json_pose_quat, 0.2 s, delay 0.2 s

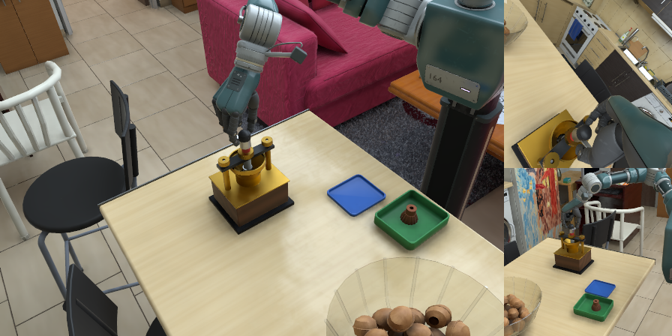R 568 -186 209, -1 -1 -100, 97 23 -2, 22, tips 15 21 124, 15 72 125, 7 43 74, -10 40 64, -22 39 57. Camera 1013 424 796, -45 -59 -67, -76 65 -7
{"arm": {"position": [0.568, -0.186, 0.209], "rotation": [0.001, -0.620, -0.785, 0.009], "gripper": 0.022, "thumb": [0.015, 0.021, 0.124], "index": [0.015, 0.072, 0.125], "middle": [0.007, 0.043, 0.074], "ring": [-0.010, 0.040, 0.064], "little": [-0.022, 0.039, 0.057]}}

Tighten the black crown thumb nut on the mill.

{"arm": {"position": [0.568, -0.184, 0.209], "rotation": [0.004, -0.297, -0.955, 0.004], "middle": [0.007, 0.044, 0.073], "ring": [-0.010, 0.040, 0.066], "little": [-0.021, 0.039, 0.059]}}
